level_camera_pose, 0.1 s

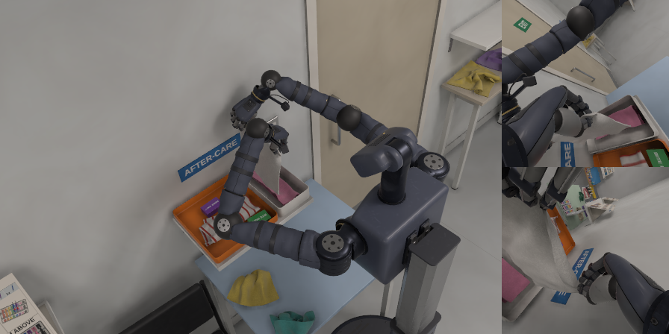R -178 1141 1340, -32 89 32, -71 0 -71, 0, tips 17 41 123, 21 56 126, 4 53 124, -13 50 122, -27 53 109. L -54 1140 1189, -18 97 16, -68 0 -73, 0, tips 16 -42 123, 21 -57 125, 4 -56 124, -12 -52 122, -27 -54 109. Base. Camera 1763, -9 71 70, 99 13 0
R455785585468589532429500429000t500500500i500500500m500500500r500500500l500500500 L486785547482597516432500427000t500500500i500500500m500500500r500500500l500500500 B500500500

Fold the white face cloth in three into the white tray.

R455786585468589532429500429000t499508497i499493497m500499500 Lt500494498i500506498
